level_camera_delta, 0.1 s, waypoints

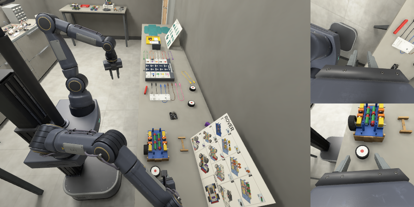R 45 785 246, -16 70 69, 97 0 23, 75. L -251 580 818, 0 100 0, 93 0 38, 30. Base. Camera 853, 3 71 70, 100 -4 0

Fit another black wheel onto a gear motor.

R500506500500501500500 L500500501499500500500 B500500500
